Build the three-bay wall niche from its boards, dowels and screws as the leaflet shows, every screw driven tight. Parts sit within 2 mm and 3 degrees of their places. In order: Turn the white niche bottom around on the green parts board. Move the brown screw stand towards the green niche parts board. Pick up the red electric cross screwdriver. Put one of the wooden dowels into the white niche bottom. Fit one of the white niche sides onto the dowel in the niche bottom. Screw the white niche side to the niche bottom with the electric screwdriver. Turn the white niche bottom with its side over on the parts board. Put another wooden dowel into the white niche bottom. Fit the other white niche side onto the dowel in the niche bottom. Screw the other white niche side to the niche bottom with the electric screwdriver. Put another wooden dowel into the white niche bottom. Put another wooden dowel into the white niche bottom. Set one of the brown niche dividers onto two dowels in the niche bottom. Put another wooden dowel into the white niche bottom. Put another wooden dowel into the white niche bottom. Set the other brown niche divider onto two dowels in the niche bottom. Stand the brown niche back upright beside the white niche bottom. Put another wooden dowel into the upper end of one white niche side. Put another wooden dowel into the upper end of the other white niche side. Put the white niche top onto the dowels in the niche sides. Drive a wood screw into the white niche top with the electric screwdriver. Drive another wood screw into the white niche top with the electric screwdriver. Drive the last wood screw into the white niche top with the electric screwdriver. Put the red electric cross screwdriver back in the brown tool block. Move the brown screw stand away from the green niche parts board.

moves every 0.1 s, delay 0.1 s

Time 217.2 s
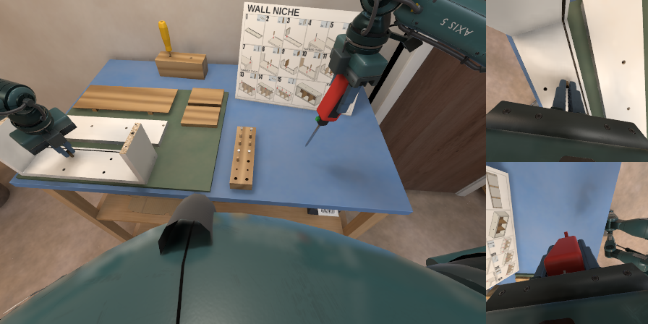C554 R551582352500600500518500402042e607540303 L374621349485598514557497582006e375547269 E489554

R500499500 L500514500
L500514500
hold
L500506500
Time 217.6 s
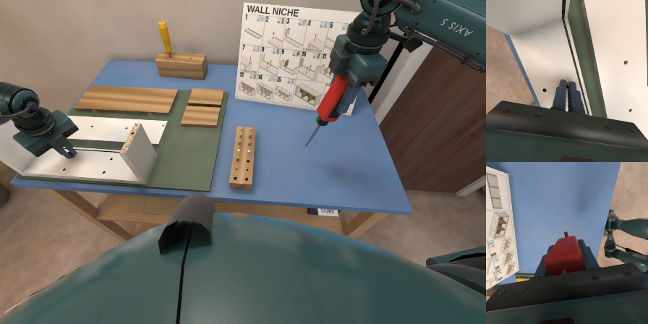C554 R551582353499600500518500402042e606540304 L374623350484598515557497582006e375548270 E489554

L500500500
L500499500
hold
hold
hold
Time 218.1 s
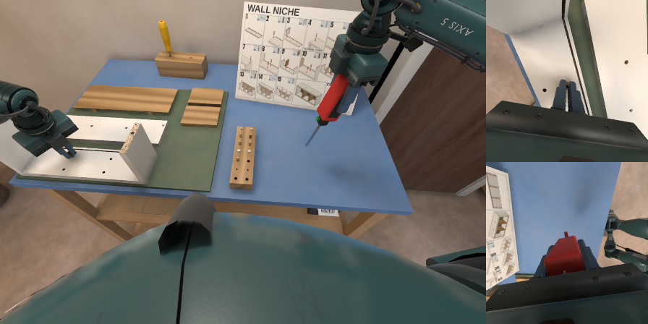C554 R551582352500600500518500402042e607540303 L374622349485598514557497582006e376548269 E489554

L500499500500500500512
hold
hold
hold
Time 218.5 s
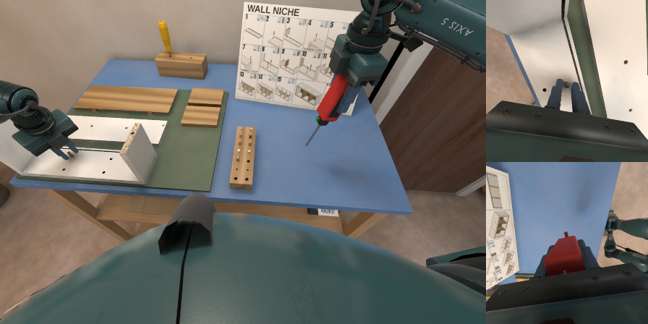C554 R551582352500600500518500402042e607540303 L374622349485598514557497582018e376548269 E489554

L500499500
L502490502500503500500
L506478505500508500500
L520474515500517500500
L537477526500525500500e512490520
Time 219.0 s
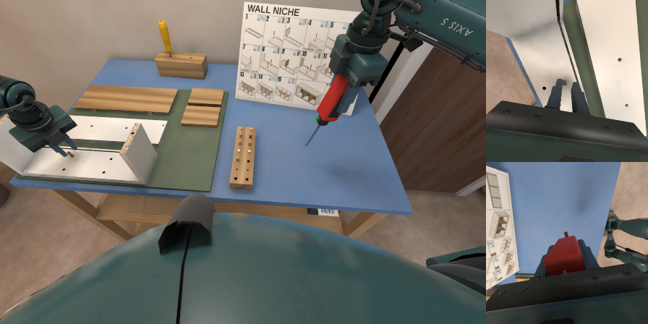C554 R551582352500600500518500402042e607540303 L376618350486598515561497579018e375546269 E489554

L550483531500529501500
L556486531501530501500
L559490526500529500500
L560493521500527500500
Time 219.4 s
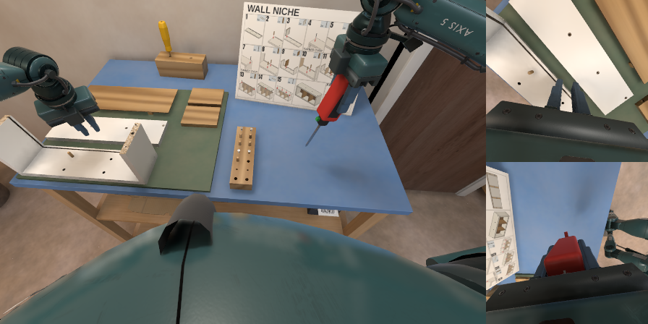C554 R551582352500600500518500402042e607540303 L398609364493598520590498543018e385543282 E489554

L563495515500527500500
L564495510500527500500
L565496505500527500500
L564498500501527500500
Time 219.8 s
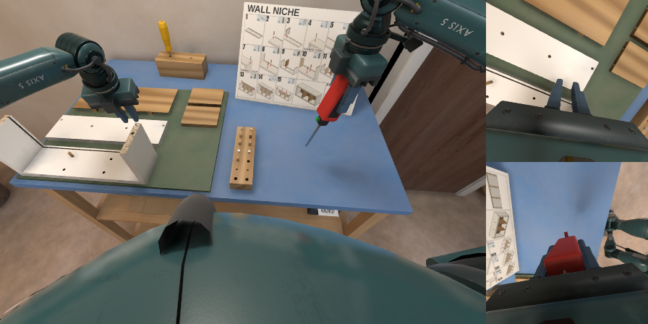C554 R551582352500600500518500402042e607540303 L422607369500598521600498509018e393543289 E489554

L565500494501527500500
L563501490500527501500
L563502485500527501500
L562503480500526500500e522500512
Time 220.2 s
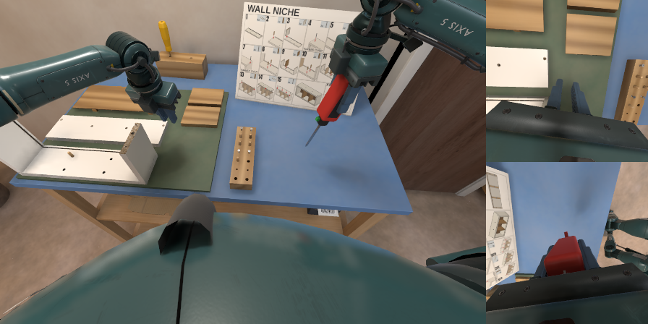C554 R551582352500600500518500402042e607540303 L453607366508598520593500464018e405544296 E489554

L559505476500526500500
L557505473500526500500
L556508468500527500500
L553511465500527500500
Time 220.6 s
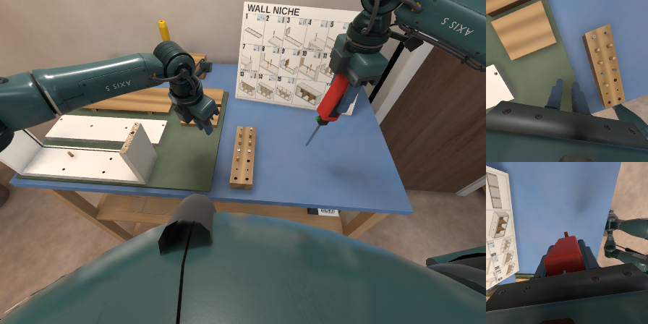C554 R551581352500600500518500402042e607540303 L476608357514598516576500435018e411545299 E489554

L541514470499525500500
L527515478499522500500
L513511488500514500500
L505505495
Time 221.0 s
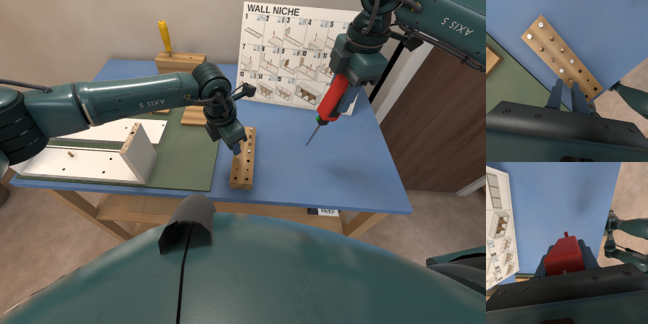C554 R551581352500600500518500402042e607540303 L494614344518598510546500411018e419548301 E489554

hold
hold
L499507502
L498515502499499500500
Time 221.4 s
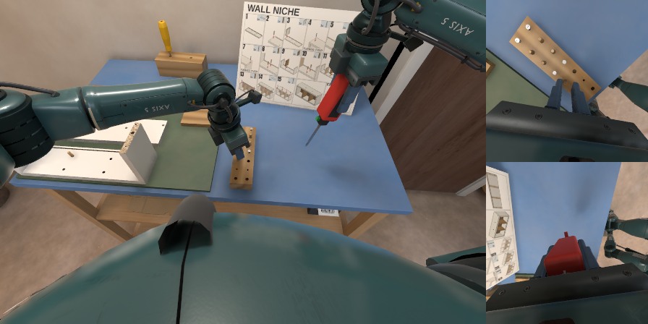C554 R551581352500600500518500402042e607540303 L495615343519598509542500409018e420549301 E489554

L499517501
L499513501
L500507500
L500502500
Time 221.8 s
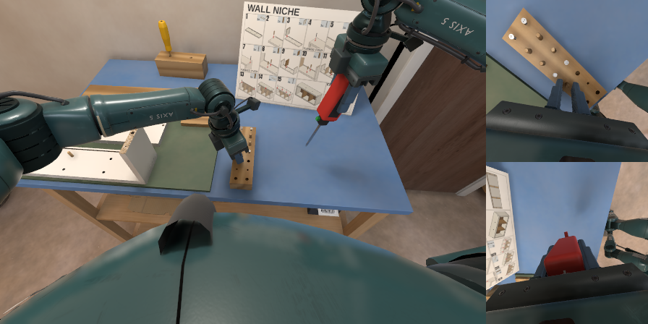C554 R551582352500600500518500402042e607540303 L495621344519598508543499410018e421552301 E489554

hold
hold
L500500500500500500482
hold
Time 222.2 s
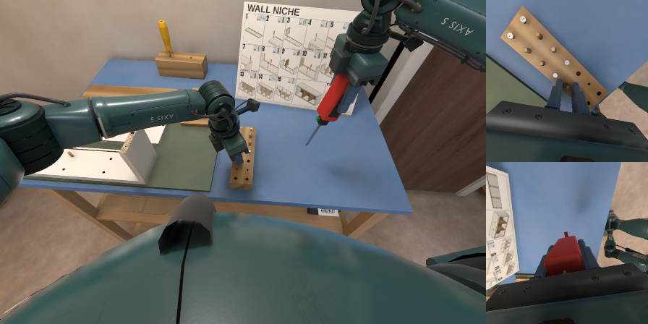C554 R551582352500600500518500402042e607540303 L495622344519598508543500410018e421553301 E489554

hold
hold
hold
hold
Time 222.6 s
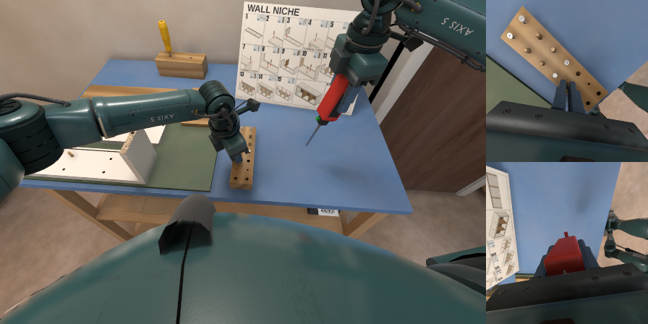C554 R551581352500600500518500402042e607540303 L495622344519598508543499410006e421552301 E489554

hold
hold
L500499500
L500498500
L500493500
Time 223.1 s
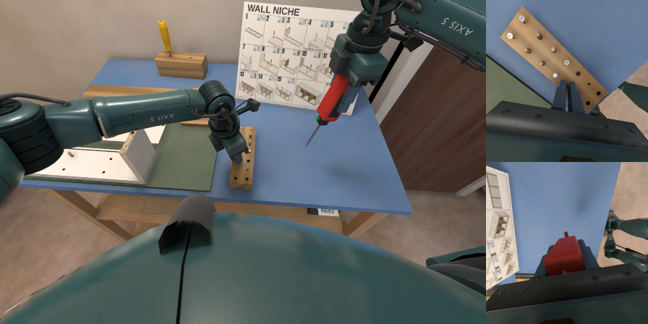C554 R551582352500600500518500402042e607540303 L495622344519598508543500410006e421552301 E489554

L500485500
L493479505500495500500
L481478513499486499500
L468480521498480499500
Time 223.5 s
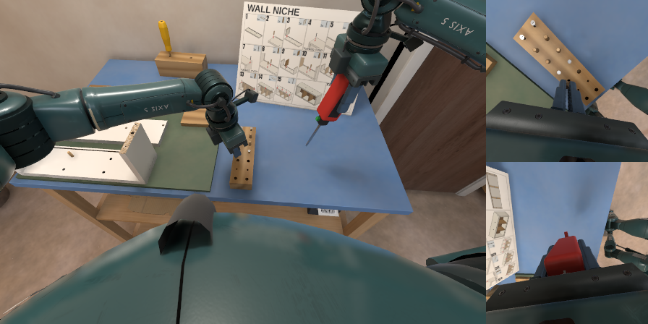C554 R551582352500600500518500402042e607540303 L493615345518598509548499412006e420550301 E489554

L456484526498478499500
L449488526498478499500
L444491524498478500500
L443493520499479500500
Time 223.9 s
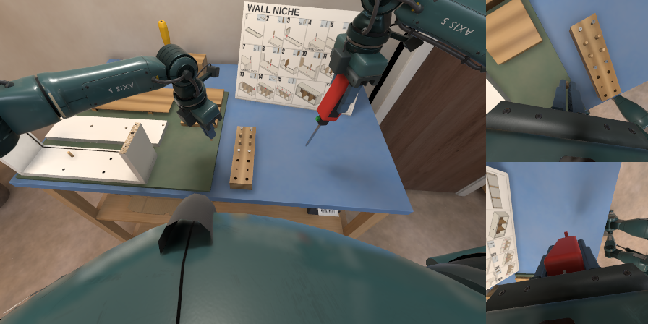C554 R551582352500600500518500402042e607540303 L473608356517598512574496432006e411546299 E489554

L442495516499479500500
L440496512499479500500
L439497507499479500500
L439498503500479500500
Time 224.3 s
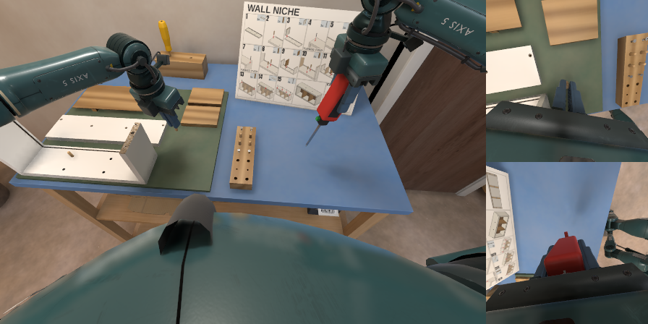C554 R551582352500600500518500402042e607540303 L444606363512598515592494462006e397544292 E489554

L439499499500479501500
L440500494499479501500
L439501490499479501500
L440502485500479501500e474495475
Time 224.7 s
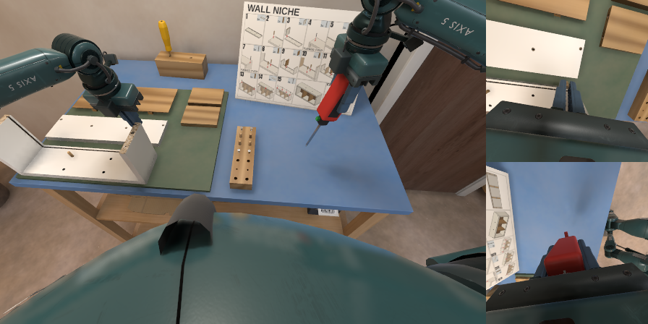C554 R551582352500600500518500402042e607540303 L418606361506598517600495493006e386543283 E489554

L441503481500479502500e475495473
L443504478500479502500e476497470
L445506474500479502500e477497468
L447508470500479502500
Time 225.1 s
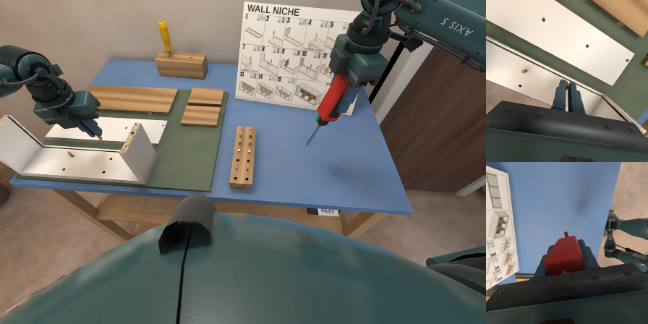C554 R551582352500600500518500402042e607540303 L396608353499598518598497521006e378542274 E489554

L449509467501478502500
L458513468501479502500
L470516475501481502500
L483513485500487502500
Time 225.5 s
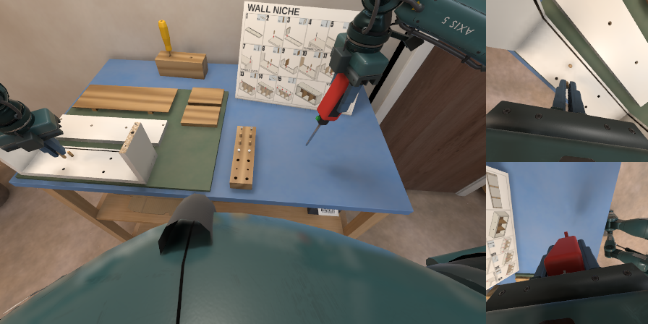C554 R551581352500600500518500402042e607540303 L376612340491598518586499550006e369541259 E489554

L493506493500494501500
hold
hold
hold
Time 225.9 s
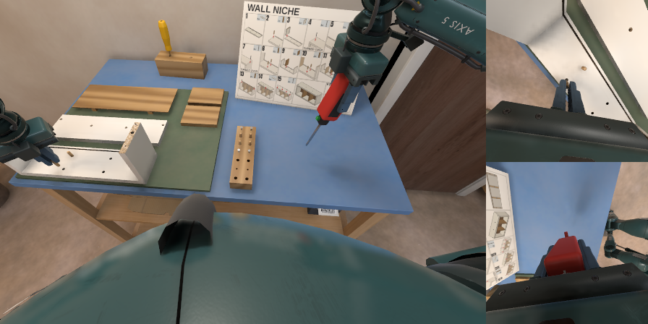C554 R551581352500600500518500402042e607540303 L373615338488598517582500558006e368542256 E489554

L500504501501500502500
L499509501501500504500
L500511501501500503500
L500509501501500502500
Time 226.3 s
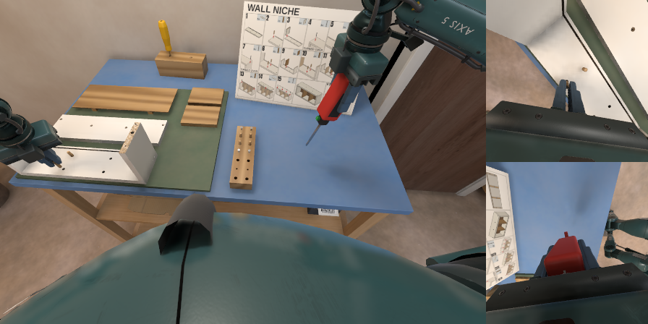C554 R551581352500600500518500402042e607540303 L373618338485597518582502558006e368543257 E489554

L499508500
L499508500500500501500
L500510500
L500512500
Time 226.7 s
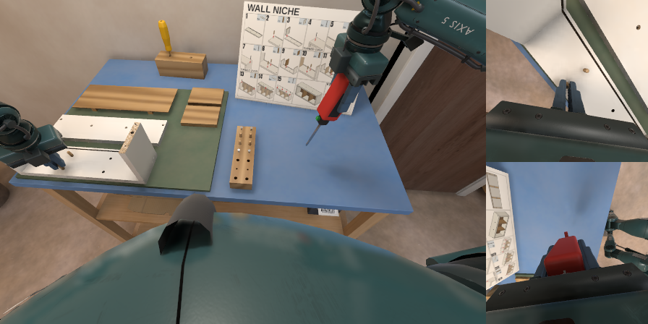C554 R551581352500600500518500402042e607540303 L373621338483597519581503558006e369544258 E489554

L500514500
L500514500
L500507500
L500501500
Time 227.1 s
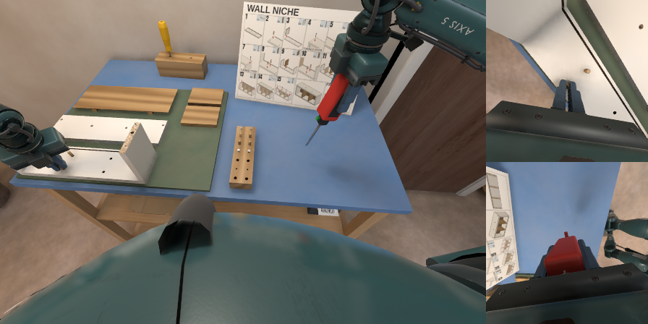C554 R551581353499600500518500402042e606540304 L373622339483597519581503558006e368545258 E489554

hold
L500499501
L500499500
hold
L500498500500500500512
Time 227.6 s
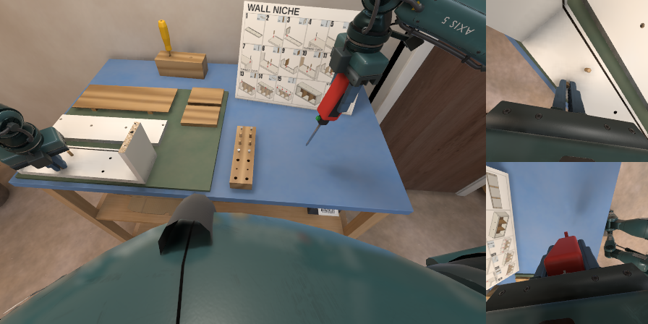C554 R551581352500600500518500402042e607540303 L373622338484597519582503558006e369545258 E489554

hold
hold
hold
L500499500
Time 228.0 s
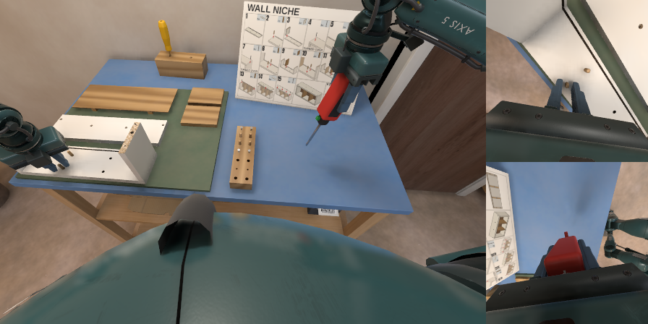C554 R551581352500600500518500402042e607540303 L373622338484597519582503558018e369545258 E489554

L500490500
L500479500
L500473500
L500474500
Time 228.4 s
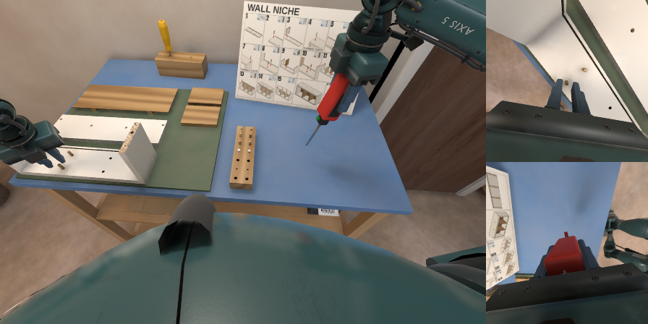C554 R551581352500600500518500402042e607540303 L373614338483597519582503558018e368542256 E489554

L500484500
hold
L500500500
hold
B500500499
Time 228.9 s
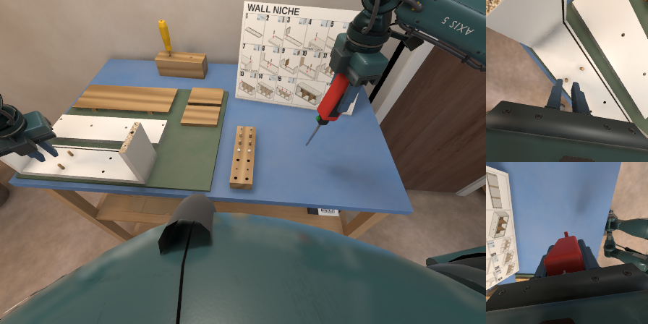C554 R551581352500600500518500402042e607540303 L373610338483597519582503558018e368541256 E489554

B504496491
B509488476
B515479460
B520472449
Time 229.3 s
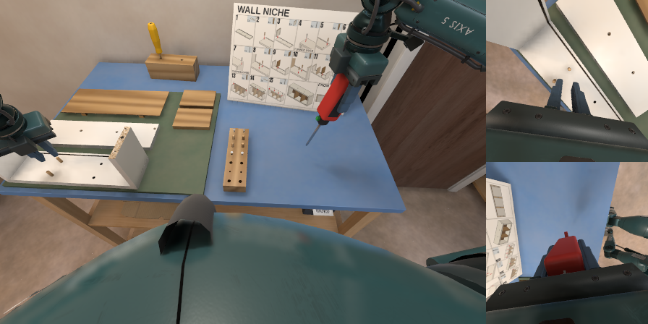C554 R552581352500600500518500402042e607540303 L373610338484597519582502558018e368541256 E489554

B522469443
B521470444
B518475452
B514482464
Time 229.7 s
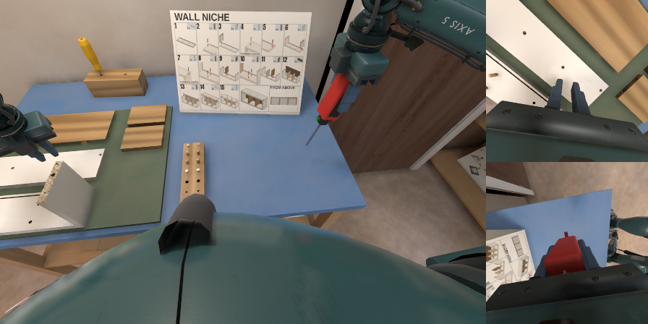C554 R551581352499600500518500402042e604540304 L373610338483597519582503558018e366541252 E489554

B508490480
hold
hold
hold
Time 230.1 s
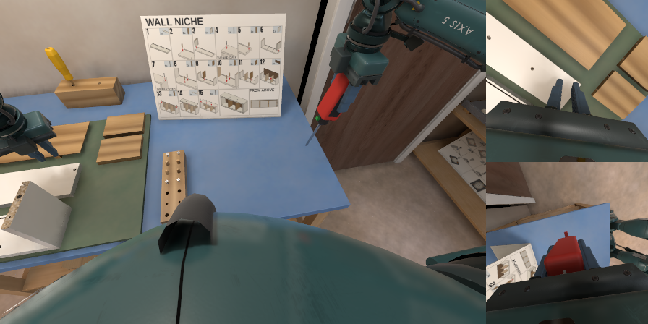C554 R551581352500600500518500402042e607540303 L373610338483597519582503558018e368541256 E489554

hold
hold
hold
hold
L506490503500503500540
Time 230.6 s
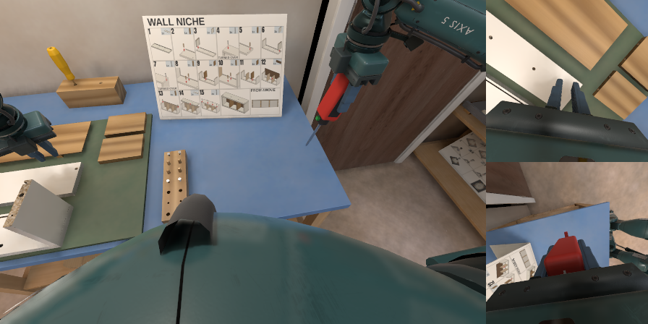C554 R551581352500600500518500402042e607540303 L373610338483597519582503558018e368541256 E489554

L514481509499507499540
L527481517498511498539
L537487524498513498500
L544495529498514498500
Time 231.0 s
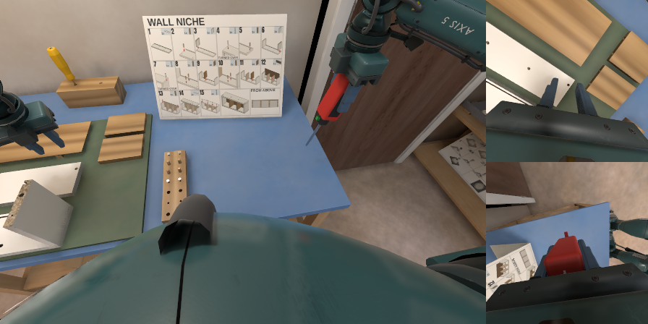C554 R551581352500600500518500402042e607540303 L379604342487597519587502550039e369540259 E489554

L545503529498514498500
L544513527498514498500
L540520525499514498500
L528523518499511499500
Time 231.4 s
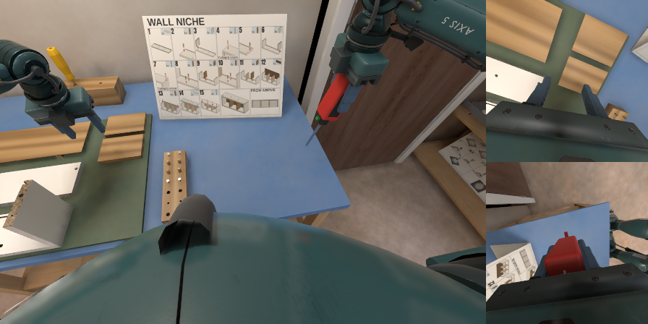C554 R551581352500600500518500402042e607540303 L398605354493598518595501530060e378542274 E489554

L516523510499508499500
L506515503
hold
hold
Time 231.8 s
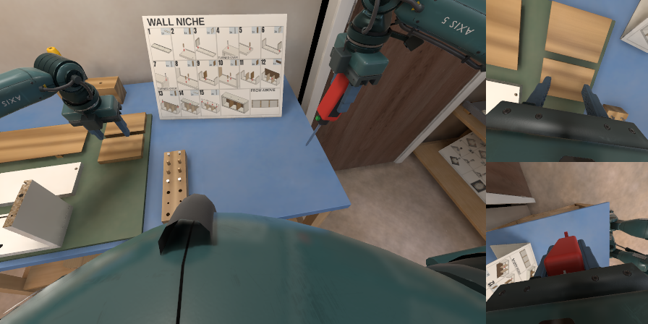C554 R551581352500600500518500402042e607540303 L407614359497599517598500518060e384546280 E489554

hold
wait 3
L499499500
hold
hold
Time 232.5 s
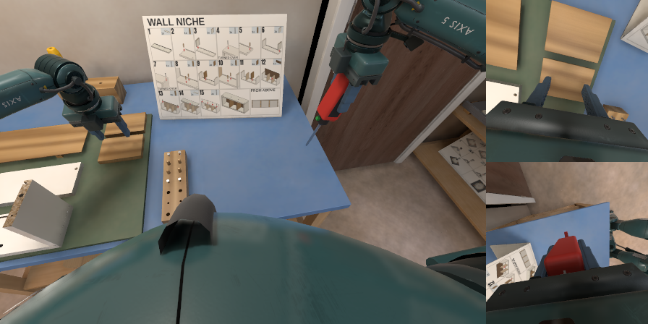C554 R551581352500600500518500402042e607540303 L407614359497598517598500519060e384546280 E489554

hold
L500510501
L500519501500501500500
L501523501
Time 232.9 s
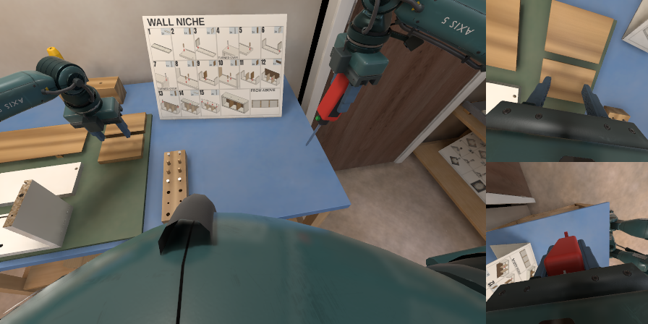C554 R551581352500600500518500402042e607540303 L407617360497599517598500518060e384547280 E489554

L500519501
L500514500
L501510496
L503505486e492497493
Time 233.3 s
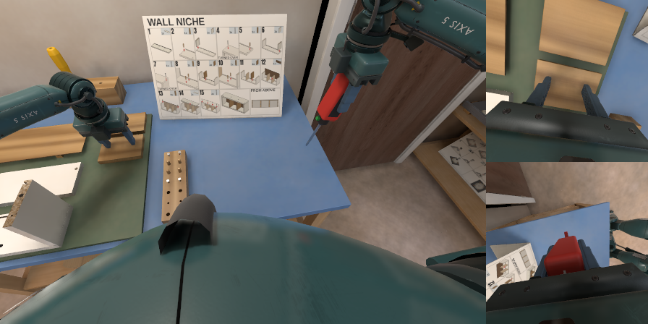C554 R551581352500600500518500402042e607540303 L407624360497598517598500518060e386551281 E489554

L504505477
L502505481
L500505490
hold
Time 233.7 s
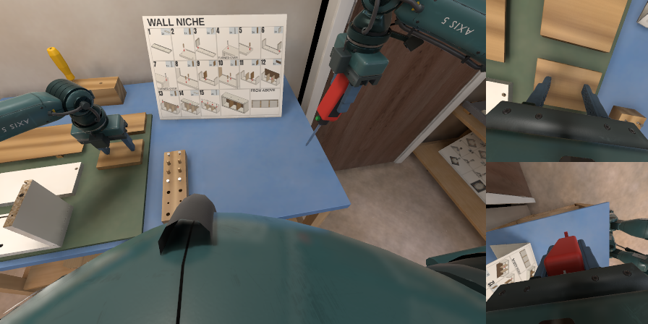C554 R551581352500600500518500402042e607540303 L408624354497598518598499518060e382549277 E489554

hold
L500496497498502501540
L500486497497504502540
L501473498494511505540
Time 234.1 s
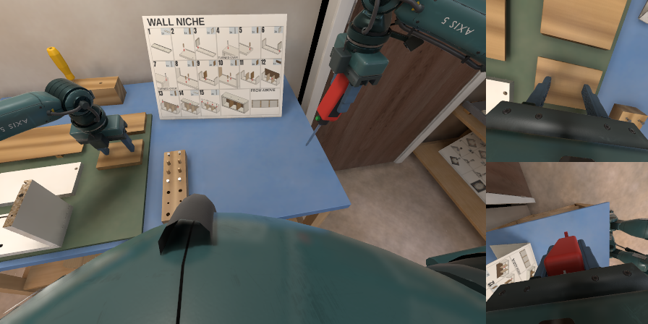C554 R551581352500600500518500402042e607540303 L408621353496599516599501515060e382548277 E489554

L502466498489519507540
L504464499487524509540
L505464499486525509540
L505469499485525510538
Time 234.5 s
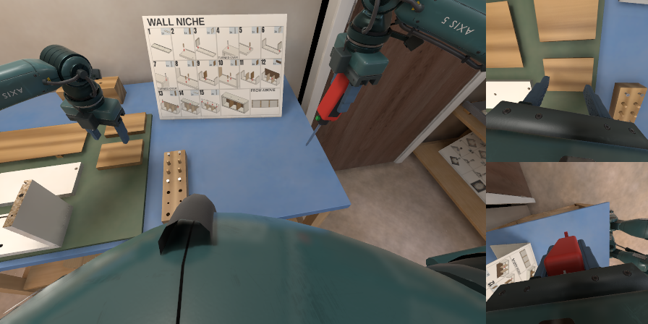C554 R551581352500600500518500402042e607540303 L409608353489599504598512486070e384542282 E489554

L505475499485526510500
L506484499486526510500
L505491500486526510500
L505500500486526510500
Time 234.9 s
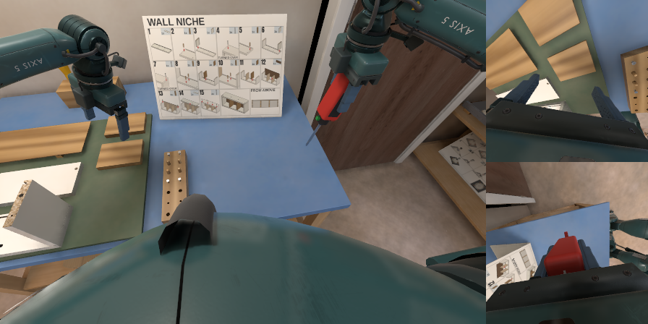C554 R551581352500600500518500402042e607540303 L412599352472596490583519447104e393536290 E489554

L505506501486525510500
L505514501486525510500
L505521502486526509500
L504528502486526509500
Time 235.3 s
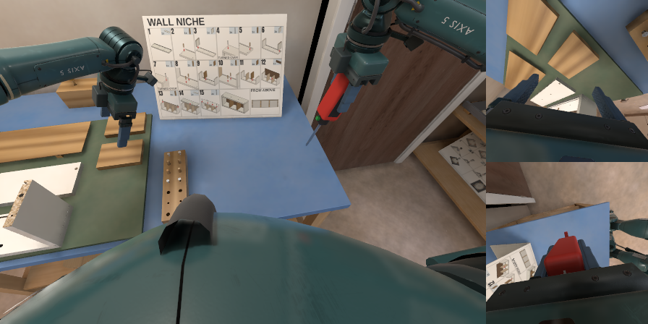C554 R551581352500600500518500402042e607540303 L414603353454587485553514417104e403537296 E489554

L503531502487524509500
L502527501489520508500
L501518501492515506500
L500509501496509503500
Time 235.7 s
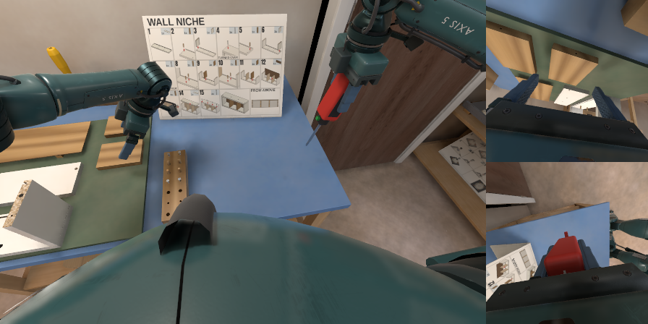C554 R551581352500600500518500402042e607540303 L415616353438577488520501402104e414544300 E489554

hold
L500500500500500500500
hold
hold
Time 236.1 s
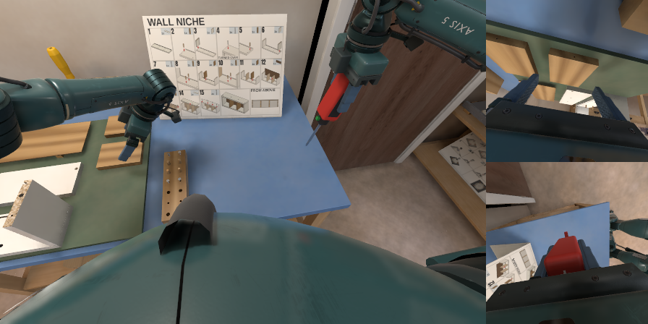C554 R551581352500600500518500402042e607540303 L415616354436576489517500401104e414544300 E489554

L500509499
L500517498500500499500
L500519498
L500516500
